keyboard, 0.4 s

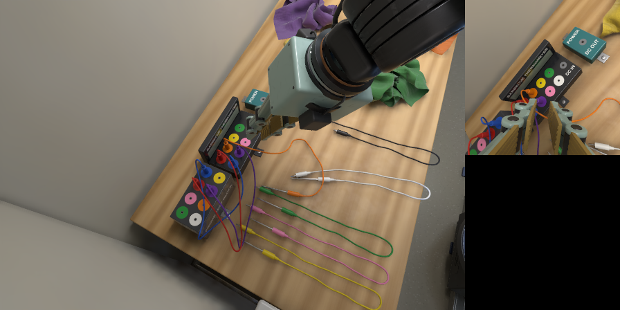R -6 460 312, -44 87 23, 90 42 11, 22. Base. Camera 615, -13 87 48, 99 14 0

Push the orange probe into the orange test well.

> d14 s14 i5 q4 j1
